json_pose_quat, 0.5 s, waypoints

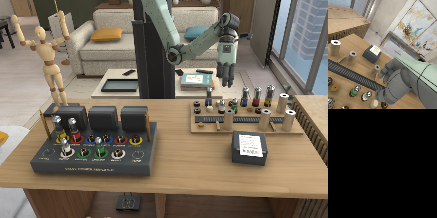R 453 384 184, 2 -2 -100, 99 -17 3, 36, tips 19 28 149, 31 83 150, 8 84 149, -13 48 80. Base. Camera 1511 185 703, -84 -7 -53, -6 100 -4
{"arm": {"position": [0.453, 0.384, 0.184], "rotation": [0.015, 0.764, 0.645, 0.002], "gripper": 0.036, "thumb": [0.019, 0.028, 0.149], "index": [0.031, 0.083, 0.150], "middle": [0.008, 0.084, 0.149], "ring": [-0.013, 0.048, 0.080]}, "base": [0.000, 0.000, 0.000]}

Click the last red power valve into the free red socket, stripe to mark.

{"arm": {"position": [0.382, 0.551, 0.143], "rotation": [0.001, 0.768, 0.641, 0.002], "middle": [0.008, 0.083, 0.149], "ring": [-0.013, 0.049, 0.079]}}
